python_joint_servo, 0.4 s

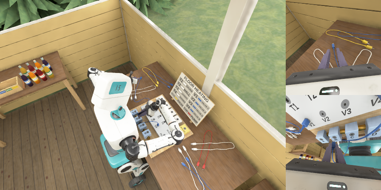R joints 80 11 -90 94 -58 72 106, 249 107 118, -61 35 -71, -50 -87 -1, 15. L joints 75 96 -101 128 19 -64 -83, 430 531 89, 60 47 -64, 62 -78 0, 27. Torso joints 346. Base. Camera 28 -599 1383, 22 56 -80, 88 -46 -8
right.servo_j([1.388, 0.191, -1.578, 1.645, -1.007, 1.263, 1.842])
right.gripper.move(0.015)
left.servo_j([1.309, 1.679, -1.769, 2.239, 0.339, -1.112, -1.450])
left.gripper.move(0.027)
torso.move(0.346)
base.move(0.000, 0.000, 0.000)

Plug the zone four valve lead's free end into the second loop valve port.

right.servo_j([1.385, 0.189, -1.581, 1.642, -1.010, 1.262, 1.841])
right.gripper.move(0.000)
